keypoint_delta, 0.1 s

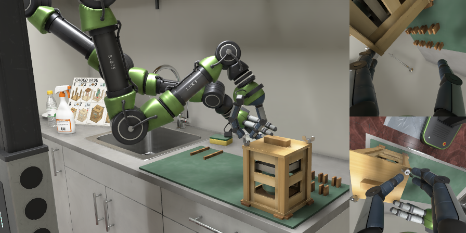R 196 322 1104, -6 100 2, -91 -7 41, 16, tips 0 -17 145, 12 16 147, -12 16 147. L 294 386 1252, 76 50 -41, 8 56 83, 126, tips 0 75 145, 12 -74 147, -12 -74 147. Base. Camera 559, -1 23 97, 100 5 0

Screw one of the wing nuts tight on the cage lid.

R499500498498499506502500486t500500500i500500500m500500500 L500500500500501501500502500i500504502m500500500 B500500500
